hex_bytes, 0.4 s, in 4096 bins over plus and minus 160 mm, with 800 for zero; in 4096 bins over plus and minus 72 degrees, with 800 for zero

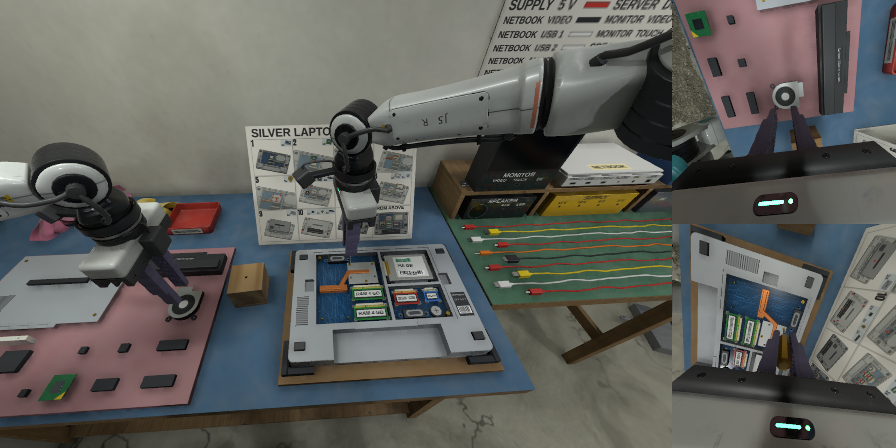R 30 406 341, 0 100 0, -19 0 98, 17. L -307 420 243, 0 100 0, -5 0 100, 26. Base. Head 0 45. Camera 1334, 0 71 71, 100 0 0

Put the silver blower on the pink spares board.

7F87EA8008057FB25EFFF800800800800800800CCD800800800800800
